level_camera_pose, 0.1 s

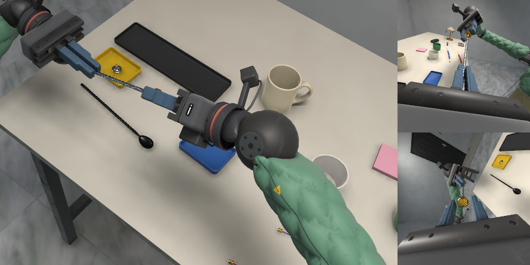R -11 618 491, -74 33 58, 58 75 31, 37. L -135 668 590, 78 12 -61, -62 0 -79, 6. Camera 922, 7 82 57, 100 -9 0
R497655373426533558558575531037 L466667397578512439438500421006

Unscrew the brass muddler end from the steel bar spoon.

R498654373426534558554582521037 L466667397578512439438500421000
